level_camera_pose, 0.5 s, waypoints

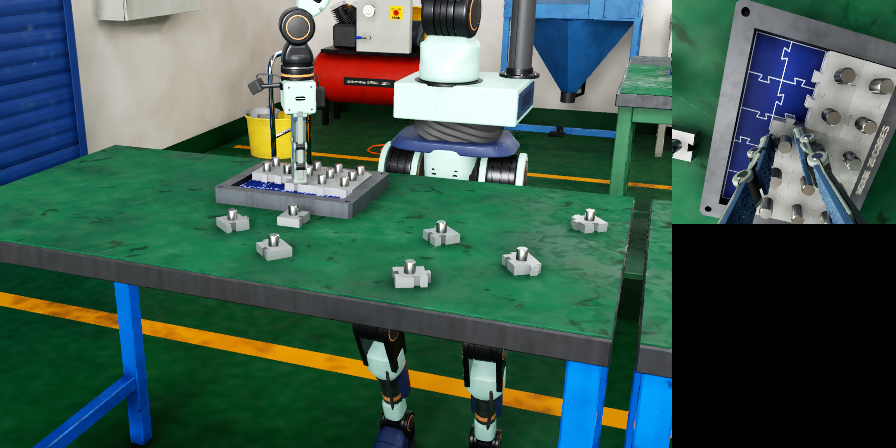R -75 424 1531, 0 100 0, -14 0 99, 28. Base. Camera 480, 0 33 94, 100 0 0
R481606633500600500486500599028 B500500500

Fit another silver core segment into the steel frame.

R484599628500600500477500597037
